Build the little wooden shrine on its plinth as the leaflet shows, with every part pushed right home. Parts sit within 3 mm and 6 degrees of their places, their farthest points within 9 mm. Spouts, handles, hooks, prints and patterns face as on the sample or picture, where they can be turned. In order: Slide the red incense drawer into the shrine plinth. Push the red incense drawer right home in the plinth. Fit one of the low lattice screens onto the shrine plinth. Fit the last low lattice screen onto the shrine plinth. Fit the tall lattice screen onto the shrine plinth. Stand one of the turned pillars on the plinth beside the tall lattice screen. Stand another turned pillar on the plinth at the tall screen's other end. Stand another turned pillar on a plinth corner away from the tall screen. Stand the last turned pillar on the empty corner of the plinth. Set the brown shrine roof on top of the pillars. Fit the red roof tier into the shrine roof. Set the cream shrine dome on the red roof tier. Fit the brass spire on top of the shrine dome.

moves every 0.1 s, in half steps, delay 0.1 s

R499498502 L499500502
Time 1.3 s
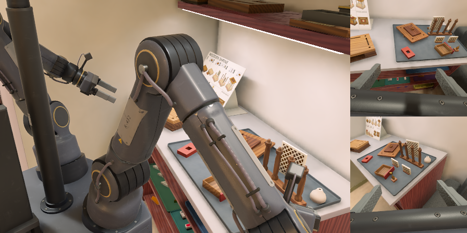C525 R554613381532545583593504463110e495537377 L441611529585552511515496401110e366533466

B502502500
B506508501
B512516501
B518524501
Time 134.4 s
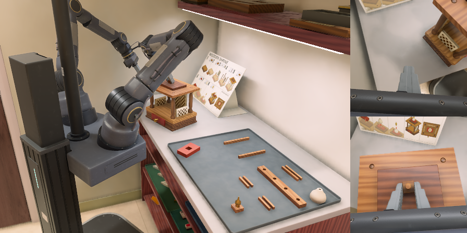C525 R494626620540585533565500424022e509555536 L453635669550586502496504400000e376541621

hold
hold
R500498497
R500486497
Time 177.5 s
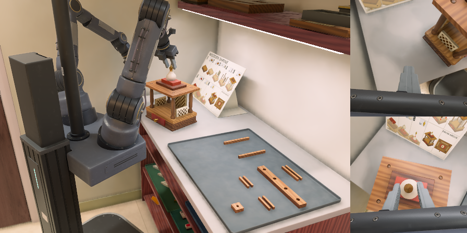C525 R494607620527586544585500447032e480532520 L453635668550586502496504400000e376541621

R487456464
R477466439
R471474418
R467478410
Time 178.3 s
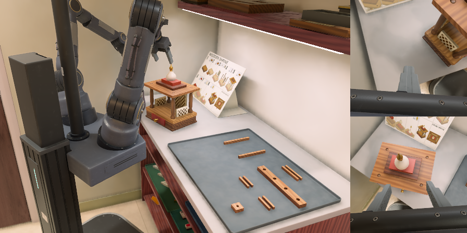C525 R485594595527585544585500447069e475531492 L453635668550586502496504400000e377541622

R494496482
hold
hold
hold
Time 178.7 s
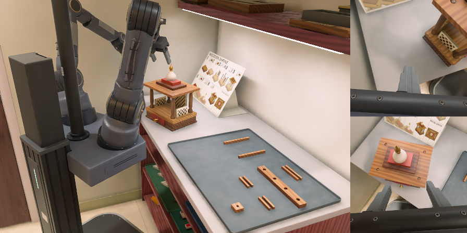C525 R484593591527586544585500447069e475532488 L453635668550586502496504400000e377541622

hold
hold
hold
hold
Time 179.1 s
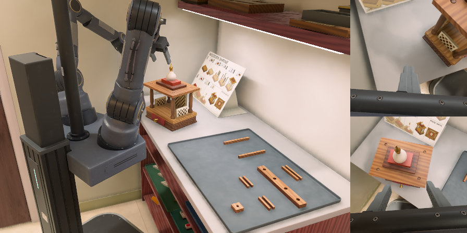C525 R484593591527586544585500447069e475532488 L453635668550586502496504400000e377541622

hold
hold
hold
hold
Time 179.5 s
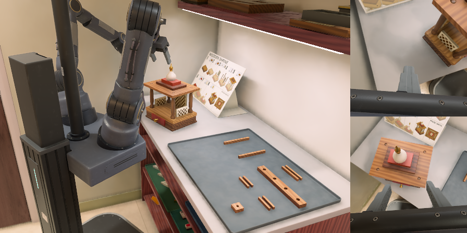C525 R484593591527586544585500447069e475532488 L453635668550586502496504400000e377541622

done
